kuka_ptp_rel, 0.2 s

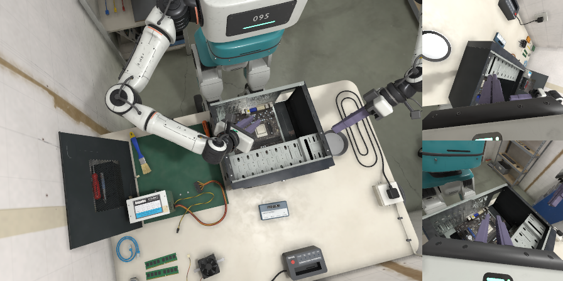R joints 80 45 -87 96 -48 71 -96, 385 -51 948, -38 67 -63, 74 63 23, 18. L joints 102 69 -105 103 -55 55 55, 489 212 980, 20 -65 -74, 48 -59 65, 1. Torso joints 346. Base. Camera 609 -260 1802, -22 5 -97, 25 97 -1

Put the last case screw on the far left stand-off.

R: PTP_REL {A1 -2.25, A2 2.13, A3 2.09, A4 -0.06, A5 4.23, A6 -2.87, A7 1.33}
L: PTP_REL {A1 -4.94, A2 1.55, A3 2.64, A4 0.06, A5 8.04, A6 -3.33, A7 -10.72}
L: GRIP(0.3)
